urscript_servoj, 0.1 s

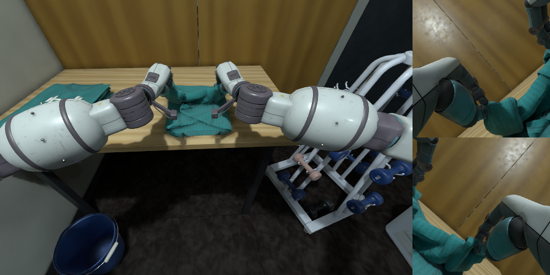R joints 107 48 -79 118 -5 -62 74, 864 -99 125, 74 0 -67, 65 21 73, 0, tips 22 52 153, 30 73 154, 6 65 156. L joints 100 48 -70 118 -5 -59 70, 864 115 125, 75 -1 -67, -65 20 -73, 0, tips 22 -51 152, 30 -70 155, 6 -67 153. Torso joints 279. Base. Head -3 44. Camera 260 -4 431, 72 -4 -70, -5 -100 0
servoj([1.8652, 0.8294, -1.3733, 2.0512, -0.0865, -1.0778, 1.2999]) # right
rq_move(255) # right
set_thumb([0.022, 0.052, 0.153]) # right
set_index([0.030, 0.073, 0.154]) # right
set_middle([0.006, 0.065, 0.156]) # right
servoj([1.7437, 0.8450, -1.2289, 2.0547, -0.0875, -1.0284, 1.2241]) # left
rq_move(255) # left
set_thumb([0.022, -0.051, 0.152]) # left
set_index([0.030, -0.070, 0.155]) # left
set_middle([0.006, -0.067, 0.153]) # left
set_torso([0.279])
set_base([0.000, 0.000, 0.0000])
set_head([-0.0518, 0.7695])

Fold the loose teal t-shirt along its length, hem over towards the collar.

servoj([1.8490, 0.8359, -1.3731, 2.0664, -0.1032, -1.0855, 1.3060]) # right
set_thumb([0.023, 0.066, 0.148]) # right
set_index([0.030, 0.065, 0.151]) # right
set_middle([0.006, 0.058, 0.152]) # right
servoj([1.7268, 0.8493, -1.2283, 2.0695, -0.1043, -1.0359, 1.2307]) # left
set_thumb([0.022, -0.059, 0.149]) # left
set_index([0.029, -0.062, 0.152]) # left
set_base([0.000, 0.000, 0.0001])
